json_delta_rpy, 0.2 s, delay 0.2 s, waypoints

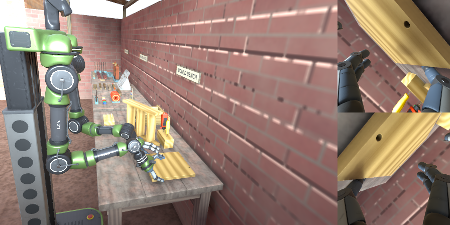R 553 -187 58, 82 26 -51, 17 75 65, 112, tips 0 -69 143, 12 60 147, -12 60 147. L 551 -2 57, 82 -25 -52, -18 74 -64, 110, tips 0 68 143, 12 -60 146, -12 -60 147. Base. Camera 190 -1181 745, 34 89 -31, 94 -33 8

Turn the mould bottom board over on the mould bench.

{"right": {"position": {"x": 2.6, "y": 14.7, "z": -2.9}, "rotation": {"roll": 4.6, "pitch": 0.3, "yaw": -0.1}, "grip": 0.77, "thumb": {"thumb_x": 0.0, "thumb_y": 40.6, "thumb_z": 3.2}, "index": {"index_x": 0.0, "index_y": 0.3, "index_z": -0.1}, "middle": {"middle_x": 0.0, "middle_y": 0.3, "middle_z": -0.1}}, "left": {"position": {"x": 2.8, "y": -16.9, "z": -0.8}, "rotation": {"roll": -4.8, "pitch": 0.1, "yaw": -0.3}, "grip": 0.75, "thumb": {"thumb_x": 0.0, "thumb_y": -38.6, "thumb_z": 2.7}, "index": {"index_x": 0.0, "index_y": -0.3, "index_z": -0.1}, "middle": {"middle_x": 0.0, "middle_y": -0.2, "middle_z": -0.1}}, "base": {"forward": -0.1, "left": 0.6, "turn_left": 0.0}}
